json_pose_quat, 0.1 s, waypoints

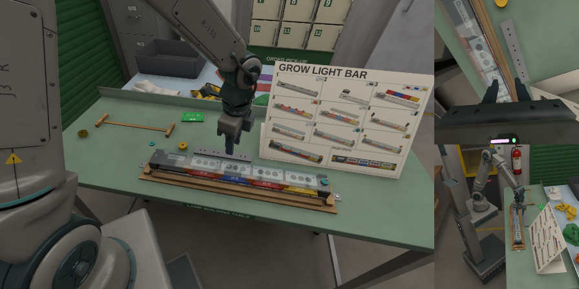R 201 -399 104, 0 -1 -100, 57 -82 1, 36. Base. Camera -132 -162 509, 62 -35 -71, -48 -88 1
{"arm": {"position": [0.201, -0.399, 0.104], "rotation": [0.005, 0.955, 0.297, 0.001], "gripper": 0.036}, "base": [0.000, 0.000, 0.000]}

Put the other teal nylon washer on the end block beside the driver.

{"arm": {"position": [0.330, -0.287, 0.104], "rotation": [-0.001, 0.927, 0.374, 0.002]}}
